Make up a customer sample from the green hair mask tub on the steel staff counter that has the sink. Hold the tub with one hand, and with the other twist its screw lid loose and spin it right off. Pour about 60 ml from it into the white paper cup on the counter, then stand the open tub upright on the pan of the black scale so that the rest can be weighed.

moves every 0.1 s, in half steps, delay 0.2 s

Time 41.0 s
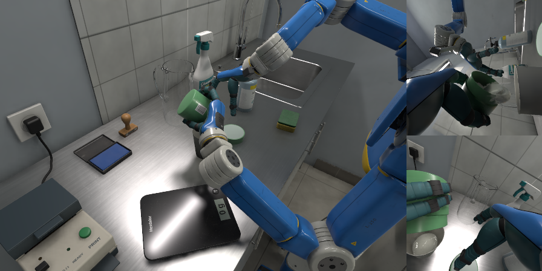C540 R517606414481597483434500575096t515491624i521601626m504603625e602540460 L497596392439527575453564439071t515496624i522411626m505410625e576640317

L496498500499500487500
L496498500499500487500
L497498499499500487500
L498498501499500487500
L496498500499500487500
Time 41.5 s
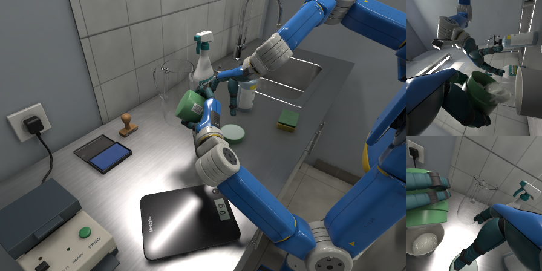C540 R517606414481597483434500575096t515491624i521601626m504603625e602540460 L495597392444535575462570439071t514496624i522411626m505410625e574639316

L496500500500500484500
L496500500499500482500
L494502501498500476500
L489504501499500470500e482494501
L491506500499500466500e484494500
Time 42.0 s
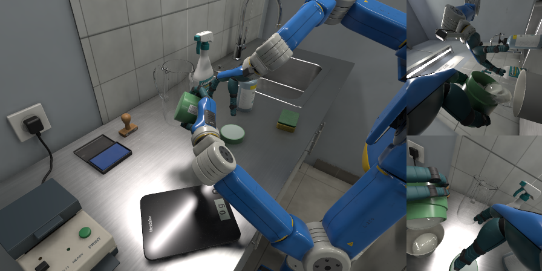C540 R517606414481597483434500575096t515491624i521601626m504603625e602540460 L493599392450544575473574438071t514496624i522411626m505410625e571638314

L493508499499500462500
L496510500498500460500
L497510499499498462500
L497506499497498463500
L497504499499500462500
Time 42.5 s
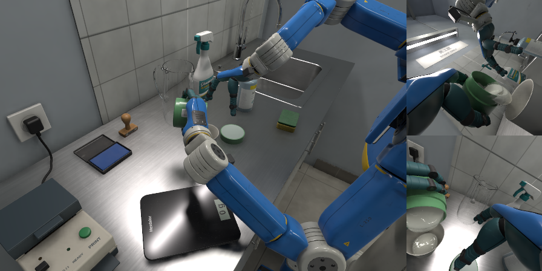C540 R517606414481597483434500575096t515491624i521601626m504603625e602540460 L491603392467558574500579438071t514496624i522411626m505410625e568636313

L498502501499500462500
L498502501499500462500
L498502501499500462500
L500500500499500462500
L500498500498500464500
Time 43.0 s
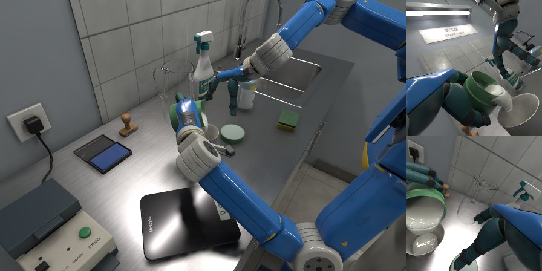C540 R517606414481597483434500575096t515491624i521601626m504603625e602540460 L490605392489566574527574438071t514496624i522411626m505410625e564633311

L500496500498500467500
L502494499499500470500
L502494499499500473500
L504492500499500473500
L504492500499500473500
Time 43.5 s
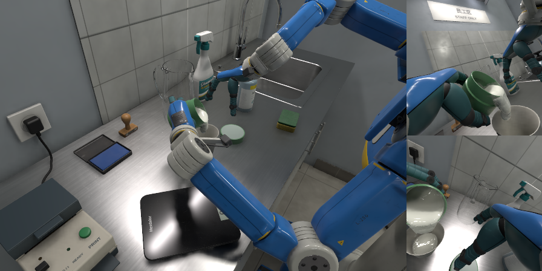C540 R517606414481597483434500575096t515491624i521601626m504603625e602540460 L490605392510567574548561438071t514496624i522411626m505410625e560629310

L504490500499500473500
L504486500499500473500
L507486501499500473500
L507486501500500472500
L507486501500500472500
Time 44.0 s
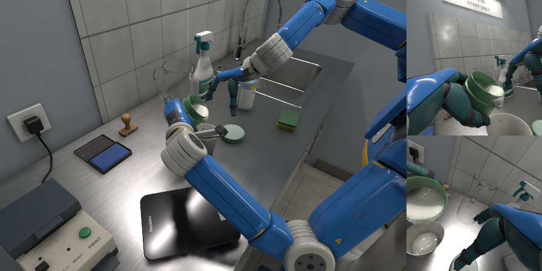C540 R517606414481597483434500575096t515491624i521601626m504603625e602540460 L491604392525563573561549437071t514496624i522411626m505410625e557627309

L506484499499500473500
L509486500499500473500
L511488499499500473500
L512488500499498473500
L512488500499500473500
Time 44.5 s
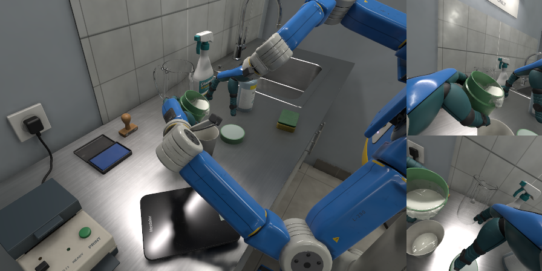C540 R517606414481597483434500575096t515491624i521601626m504603625e602540460 L493601392540555574571532437071t514496624i522411626m505410625e554624309

L512488500499500473500
L511490499499500473500
L513492499499500473500
L513494499499500473500
L512496500499500478500
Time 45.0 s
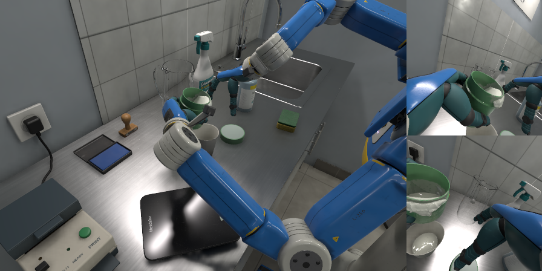C540 R517606414481597483434500575096t515491624i521601626m504603625e602540460 L496599392553543573577512437071t514496624i522411626m505410625e553623308

L512498500501500481500
L509498500500500488500
hold
hold
hold
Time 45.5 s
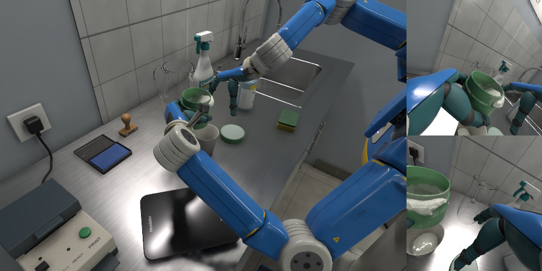C540 R517606414481597483434500575096t515491624i521601626m504603625e602540460 L498599392558536573578503438071t514496624i522411626m505410625e554623308

hold
hold
hold
hold
hold
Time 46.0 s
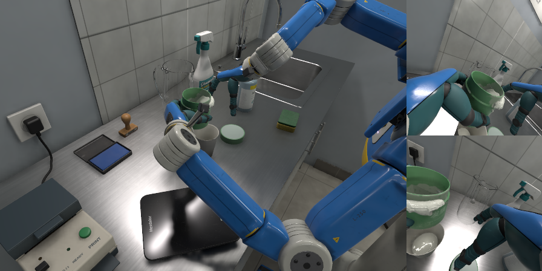C540 R517606414481597483434500575096t515491624i521601626m504603625e602540460 L498599392557536573578503438071t514496624i522411626m505410625e554623308

hold
hold
hold
hold
hold
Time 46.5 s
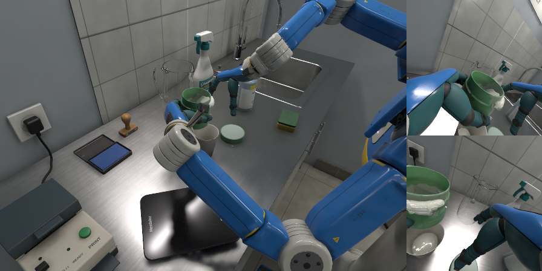C540 R517606414481597483434500575096t515491624i521601626m504603625e602540460 L498599392557536573578503438071t514496624i522411626m505410625e554623308

hold
hold
hold
hold
hold
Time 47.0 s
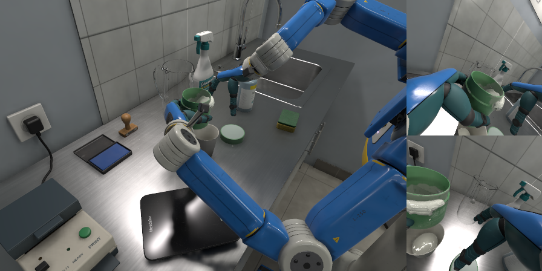C540 R517606414481597483434500575096t515491624i521601626m504603625e602540460 L498599392557536573578503438071t514496624i522411626m505410625e554623308

hold
hold
hold
hold
hold
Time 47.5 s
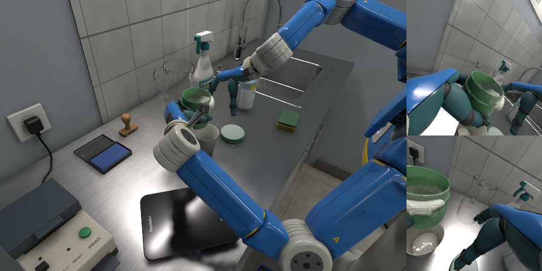C540 R517606414481597483434500575096t515491624i521601626m504603625e602540460 L498599392557536573578503438071t514496624i522411626m505410625e554623308

hold
hold
hold
hold
hold
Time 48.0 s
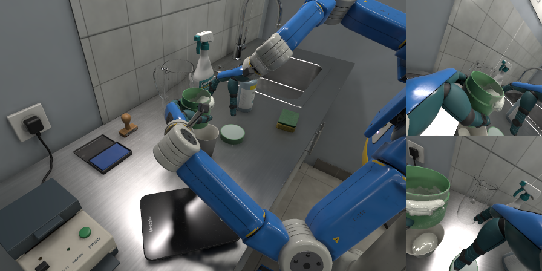C540 R517606414481597483434500575096t515491624i521601626m504603625e602540460 L498599392557536573578503438071t514496624i522411626m505410625e554623308

hold
hold
hold
hold
hold
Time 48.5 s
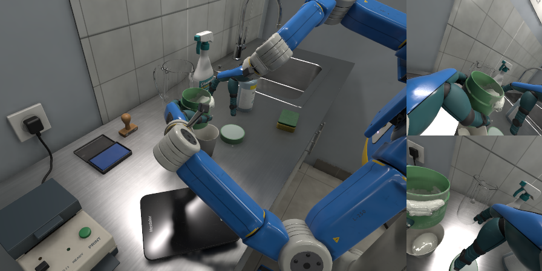C540 R517606414481597483434500575096t515491624i521601626m504603625e602540460 L498599392557536573578503438071t514496624i522411626m505410625e554623308

hold
hold
hold
hold
hold
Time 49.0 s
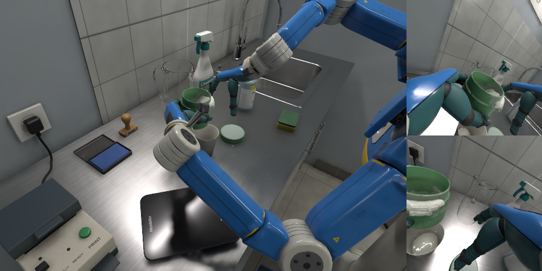C540 R517606414481597483434500575096t515491624i521601626m504603625e602540460 L498599392557536573578503438071t514496624i522411626m505410625e554623308

hold
hold
hold
hold
hold
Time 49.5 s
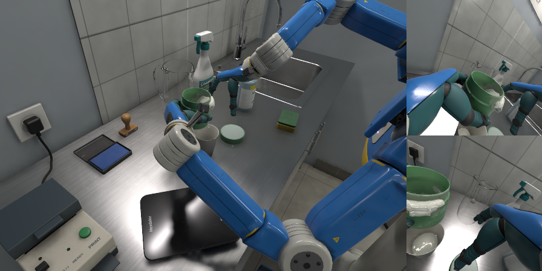C540 R517606414481597483434500575096t515491624i521601626m504603625e602540460 L498599392557536573578503438071t514496624i522411626m505410625e554623308

hold
hold
hold
hold
hold
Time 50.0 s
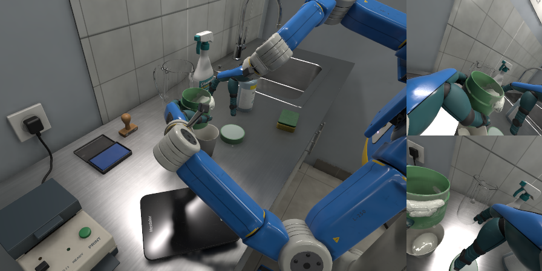C540 R517606414481597483434500575096t515491624i521601626m504603625e602540460 L498599392557536573578503438071t514496624i522411626m505410625e554623308

hold
hold
hold
R503468501 L502496483
R503440501 L499496466499500498500
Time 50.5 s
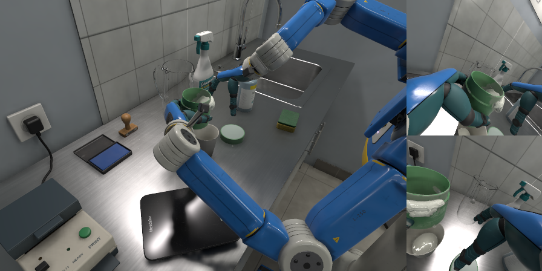C540 R517606414481597483434500575096t515491624i521601626m504603625e602540460 L498599392557536573578503438071t514496624i522411626m505410625e554623308

R504432500 L497494446
R506446499 L498494435501500497500
R504468500 L494498421
R503486501 L492500413501500497500
L492506404
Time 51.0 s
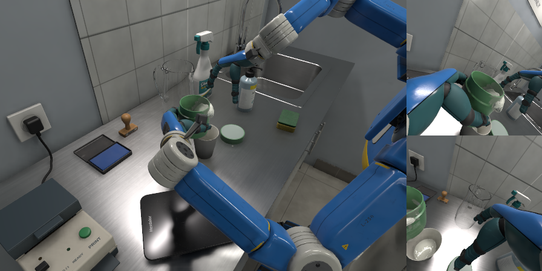C540 R517594414481597483434500575096t515491624i521601626m504603625e604534460 L497599378558535574578501438071t514496624i522411626m505410625e556622301

L492514396499500498500
L491524395499500498500
L492528396
L492534399
L492536404
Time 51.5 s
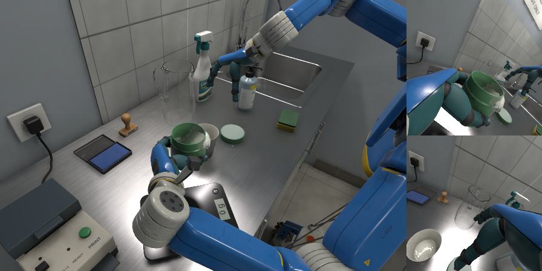C540 R517594414481597483434500575096t515491624i521601626m504603625e605534460 L494604351558534574579500438071t514496624i522411626m505410625e561620292

L494540416
L497542433
L500544459
L502544483
L503538498
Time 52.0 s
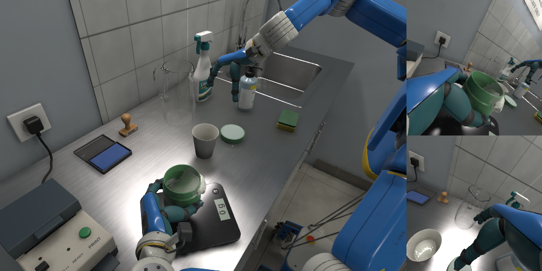C540 R517594414481597483434500575096t515491624i521601626m504603625e605534460 L492616331558534574578500438071t514496624i522411626m505410625e563618288

L503528501
L503520501
L503518501
R504496500 L504512503
L504508503
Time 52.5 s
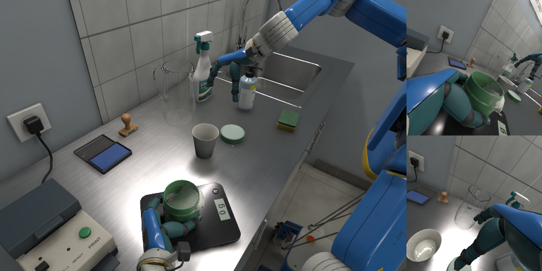C540 R517594414481597483434500575096t515491624i521601626m504603625e605534460 L492625331558534574578500438071t514496624i522411626m505410625e563619289

L503504501
hold
hold
hold
hold
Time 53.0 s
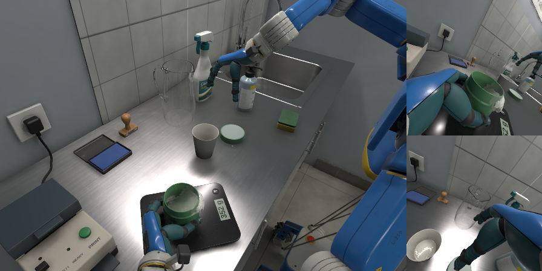C540 R517594414481597483434500575096t515491624i521601626m504603625e605534460 L492626331558534574578500438071t514496624i522411626m505410625e563620289

hold
hold
hold
hold
Lt503461494i499526497m500515498
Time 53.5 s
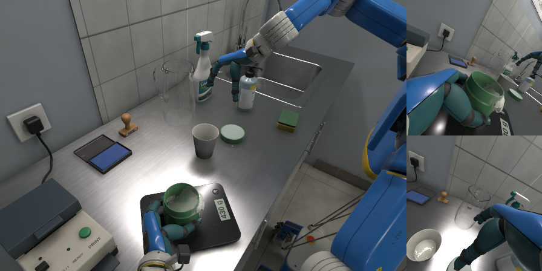C540 R517594414481597483434500575096t515491624i521601626m504603625e605534460 L492626331558534573578500438071t514496624i522411626m505410625e563620289

Lt500491500i500506500m500504500
Lt500501500i500498500m500499500
Lt500503499i500497500m500497500
Lt500507499i500494500m500494500
Lt501517498i500485498m500484500
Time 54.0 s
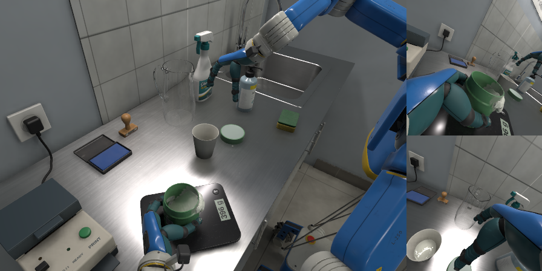C540 R517594414481597483434500575096t515491624i521601626m504603625e605534460 L492626331558534574578500438078t514500624i522407625m505407625e563620289

Lt501515499m500487500
Lt501507499i500493499m500493500
Lt501499500
hold
L499494494
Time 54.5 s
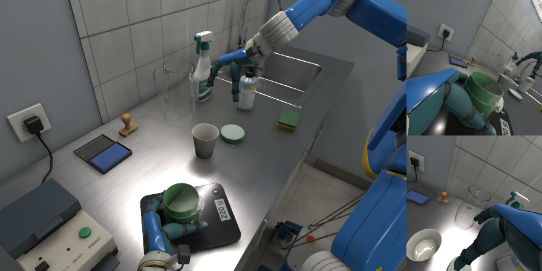C540 R517594414481597483434500575096t515491624i521601626m504603625e605534460 L492626331558534574578500438096t515514622i522394624m505393626e563620289

L486490478
L468482459
L453470441t500500501
L449454437
L464436452
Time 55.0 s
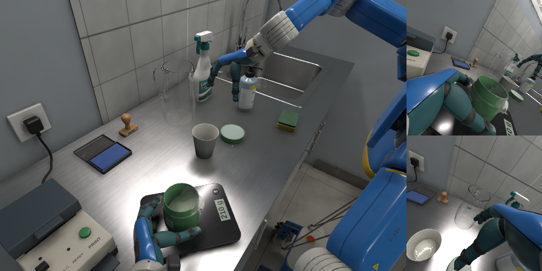C540 R517594414481597483434500575096t515491624i521601626m504603625e605534460 L484622321558534574578500438096t515513623i522394624m505394626e556612289

L481426470
L490432483
L494448490
L500472496
hold
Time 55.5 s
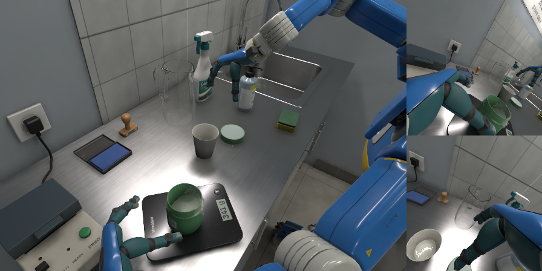C540 R517594414480597483434500575096t515491624i521601626m504603625e605534460 L479608314558535574578500438096t516513623i522394624m505394626e547599289

hold
hold
hold
hold
hold
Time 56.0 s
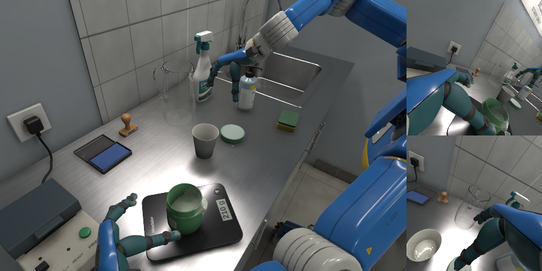C540 R517594414481597483434500575096t515491624i521601626m504603625e605534460 L479608314558534574578500438096t516513623i522394624m505394626e546598289

hold
hold
hold
hold
hold
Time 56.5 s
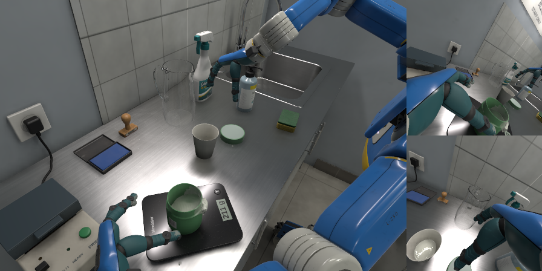C540 R517594414481597483434500575096t515491624i521601626m504603625e605534460 L479608314558534574578500438096t516513623i522394624m505394626e546598289

hold
hold
hold
hold
hold
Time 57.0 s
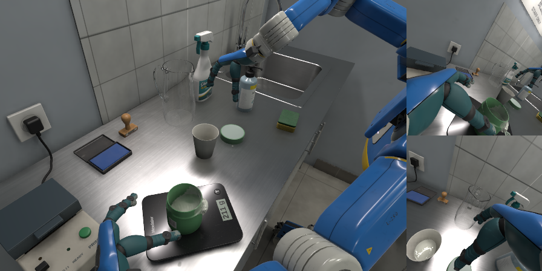C540 R517594414481597483434500575096t515491624i521601626m504603625e605534460 L479608314558534574578500438096t516513623i522394624m505394626e546598289

hold
hold
hold
hold
hold
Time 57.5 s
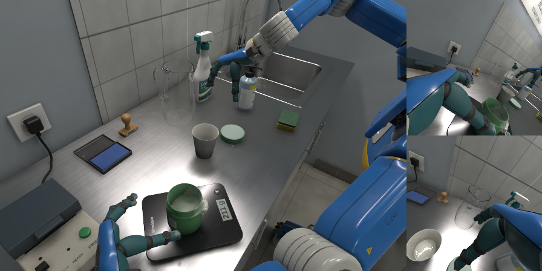C540 R517594414481597483434500575096t515491624i521601626m504603625e605534460 L479608314558534574578500438096t516513623i522394624m505394626e546598289

hold
hold
hold
hold
hold
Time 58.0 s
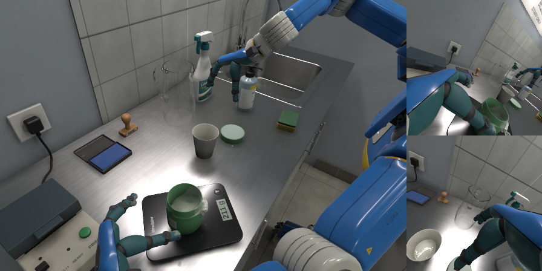C540 R517594414481597483434500575096t515491624i521601626m504603625e605534460 L479608314558534574578500438096t516513623i522394624m505394626e546598289

hold
hold
hold
hold
hold
